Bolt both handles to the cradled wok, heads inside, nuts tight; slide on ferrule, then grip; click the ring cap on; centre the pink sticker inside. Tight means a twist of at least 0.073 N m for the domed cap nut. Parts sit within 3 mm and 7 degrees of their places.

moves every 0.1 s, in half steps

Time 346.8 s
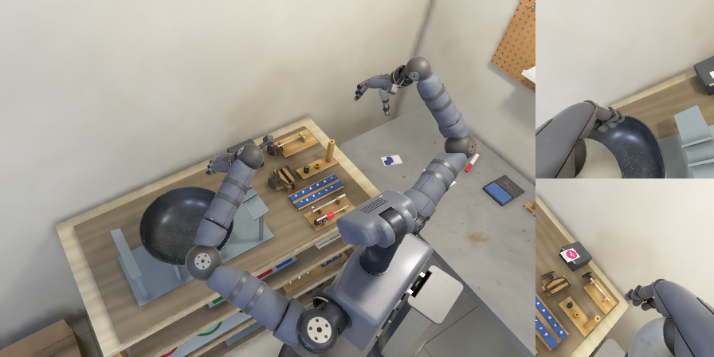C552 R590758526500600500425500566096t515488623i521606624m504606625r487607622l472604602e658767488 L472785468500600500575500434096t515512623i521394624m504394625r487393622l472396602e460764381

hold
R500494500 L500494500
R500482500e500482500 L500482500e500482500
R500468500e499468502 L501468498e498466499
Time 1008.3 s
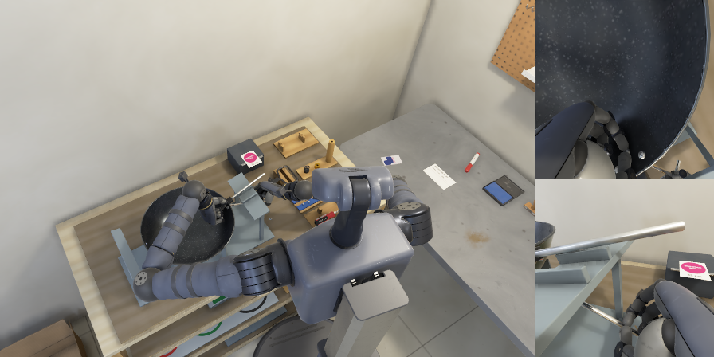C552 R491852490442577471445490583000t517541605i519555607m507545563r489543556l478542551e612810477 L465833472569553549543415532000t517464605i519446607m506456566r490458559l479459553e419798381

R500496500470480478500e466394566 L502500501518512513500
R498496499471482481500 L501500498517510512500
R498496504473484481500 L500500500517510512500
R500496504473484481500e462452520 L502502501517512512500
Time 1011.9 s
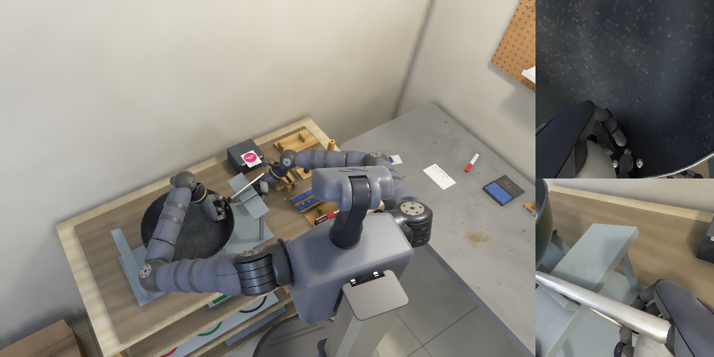C552 R491852490475570433431535563000t518541605i519555607m507545563r489543556l478542551e595792488 L465833471571553546513426566004t518467606i518440608m506457573r490459564l479461559e422800389

R503498497543528530500e566476510 L501500498m500500501r500501501
R501494492532522526500 Lr500501501
R499496493525518522500e535524490
R498500495526518520500
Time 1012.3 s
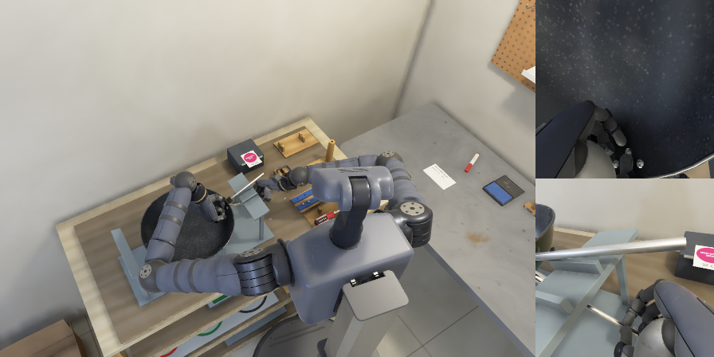C552 R491852490453577457438506579000t518541605i519555607m507545563r489543556l478542551e606791488 L465833471571553546513426566004t518467606i518440608m506457574r490459565l478461559e422800389

R498500499528518521500 Lr500500501
R500498500530520522500
R500498500535522525500
R500500500538526528500e519614405
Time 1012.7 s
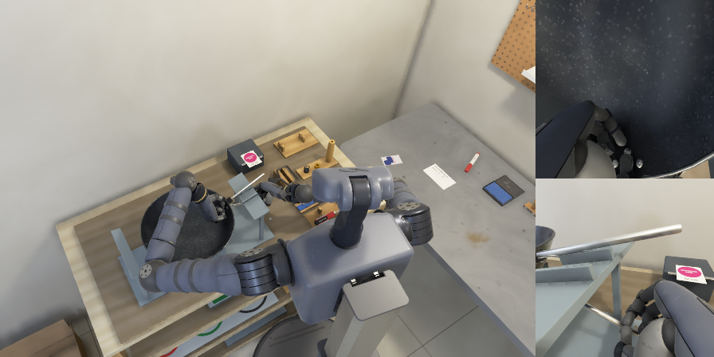C552 R490852491435575484452477585000t518541605i519555607m507545563r489543556l478542551e613812476 L465833471571553546513426566004t518467606i518440608m506457574r490460566l478461559e422800389

R501500498540526529500
R501500498535524525500
R501502498530520522500 L502500501
R500502500526518520500
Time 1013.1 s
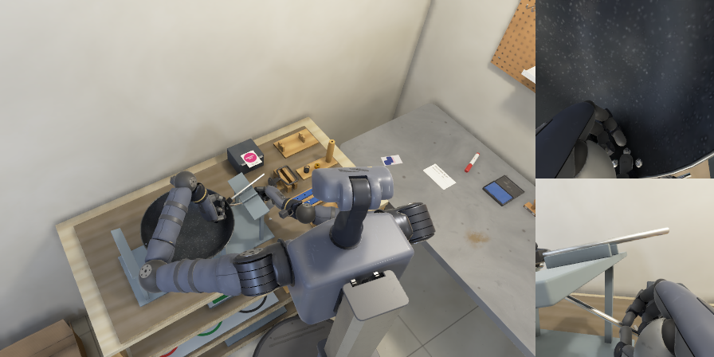C552 R490851491423562512473450582000t518541605i519555607m507545563r489543556l478542551e614832454 L465833471571553546513426566003t518467606i518440608m506457574r490460566l478461559e422800389

R500502500525518518500e475556399 L502502501
R500502500525518518500e467546402 L504502502
R500504500523516517500e468532420
hold
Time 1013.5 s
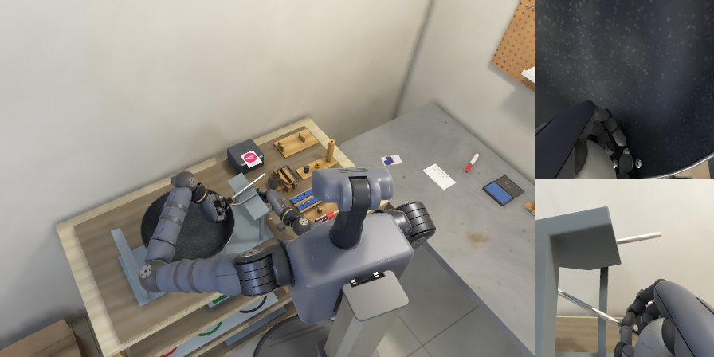C552 R490852492419549531488435575000t518541605i519555607m507545563r489543556l478542551e608842434 L465833471571553546513426566003t518467606i518440608m506457574r490460566l478461559e422800389

R500500500505502502500
hold
hold
Li499499500
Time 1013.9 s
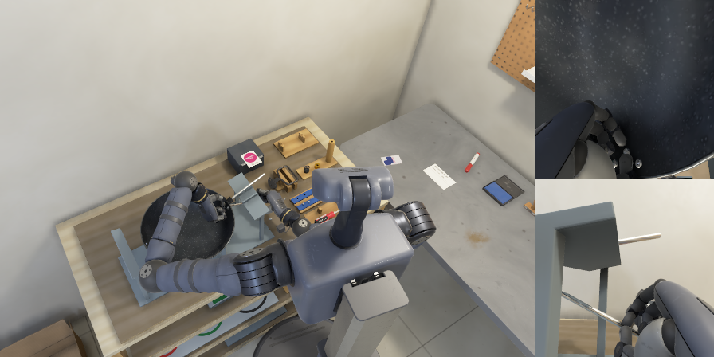C552 R490851492419549532489433574000t518541605i519555607m507545563r489543556l478542551e607842433 L465833471571553546513426566003t518467606i518440608m506457574r490459566l478461559e422800389

hold
hold
Rt505523485i509470468 Lt500500501
Li500500501
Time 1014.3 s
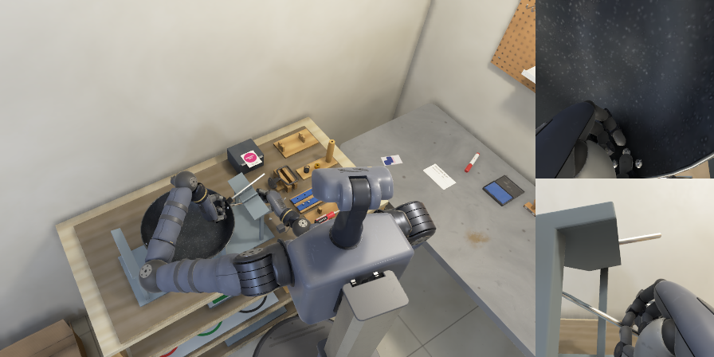C552 R490851492419549532489433574000t518541605i519555607m507545563r489543556l478542551e607842433 L465833471571553546513426566004t518467606i518439607m506457574r490460566l478461559e422800389

hold
hold
L503502499
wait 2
Lt500498500i500503500
Lt500496500i501505500
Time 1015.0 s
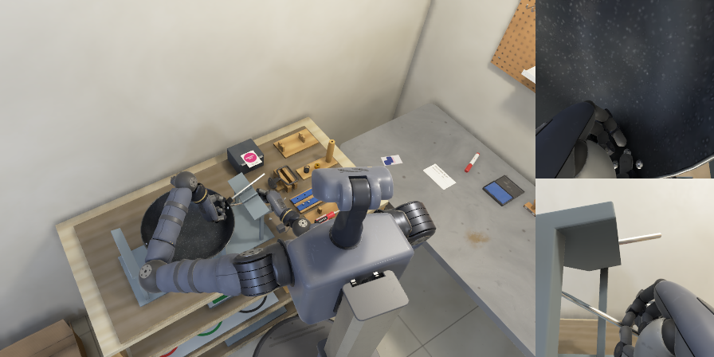C552 R490851492419549532489433574000t518541605i519555607m507545563r489543556l478542551e607842433 L465833471571553546513426566002t518466606i518441608m506457574r490460566l478461559e422800389

Lt499500500
Lt500501500i501505500
Li500505500
Lt501499499i500501499
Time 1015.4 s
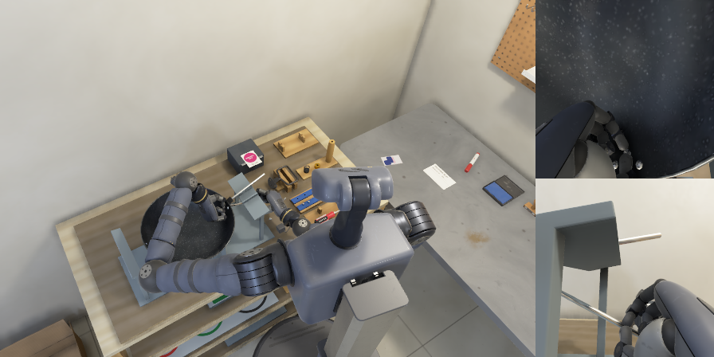C552 R490851492419549532489433574000t518541605i519555607m507545563r489543556l478542551e607842433 L465833471571553546513426566000t517467606i519447608m506457574r490459566l478461559e422800389

Lt500496498i500502498m500500498r500500498l501500498
L504500502m500500497r500500497
Lt500496499i500503499m500500497l501500497
Lm500500497r500500497
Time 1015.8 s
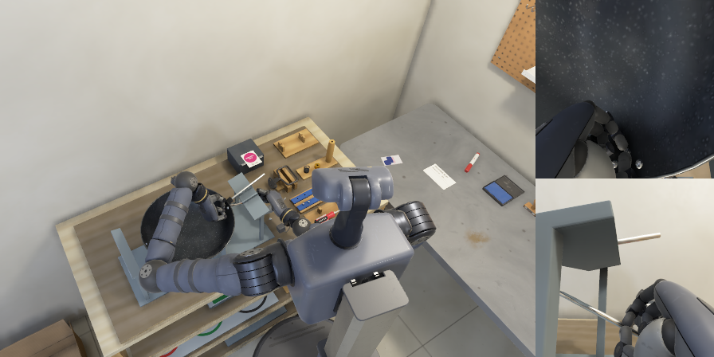C552 R490851492419549532489433574000t518541605i519555607m507545563r489543556l478542551e607842433 L466833471571553546513426566000t517464605i519446607m506457571r490460563l479461557e422800389

Lm500500497r500500497l500500498
Lm500500497l500500498
Lm500500497r500499498l500499498
hold
hold
